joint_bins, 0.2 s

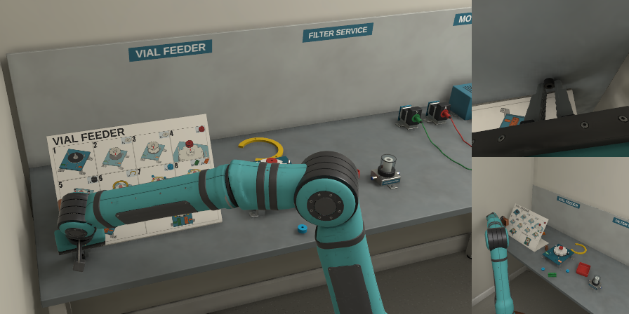R joints -27 12 98 -28 57 70, 773 264 17, 41 -23 -88, 50 87 0, 15. Camera -206 934 1012, 51 -68 -53, -79 -61 2

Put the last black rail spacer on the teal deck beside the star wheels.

128 125 125 130 133 122 0
